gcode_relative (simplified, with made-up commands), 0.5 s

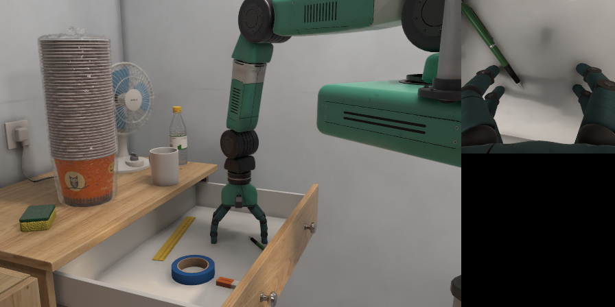R 535 92 16, 0 0 -100, 51 86 0, 114, tips 19 -65 147, 18 64 147, -18 65 147, -18 -65 147. Camera -362 634 496, 84 -49 -24, -50 -87 0

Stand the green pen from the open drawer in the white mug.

G91 G1 X-4.6 Y-7.7 Z6.4 A0.0 B0.0 C0.0 S83.7
M100 (thumb) 0.0 13.5 -0.1
M100 (index) 0.0 -17.8 0.1
M100 (middle) 0.0 -19.0 -0.1
M100 (ring) 0.0 17.3 -0.2
